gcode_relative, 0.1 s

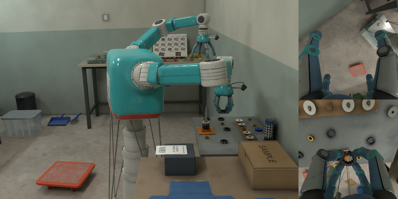R 378 -290 123, 0 0 -100, -89 -45 0, 29, tips 0 -21 123, 21 0 123, 0 21 123, -21 0 122. L 489 274 296, 0 0 -100, 0 -100 0, 126, tips 0 73 123, 73 0 123, 0 -73 123, -73 0 123. Base. Camera -206 -1588 583, 18 95 -28, 98 -19 -4

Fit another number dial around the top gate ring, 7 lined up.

T1 G91 G1 X-14.1 Y15.5 Z7.8 A0.0 B-0.1 C-1.3 S14.4
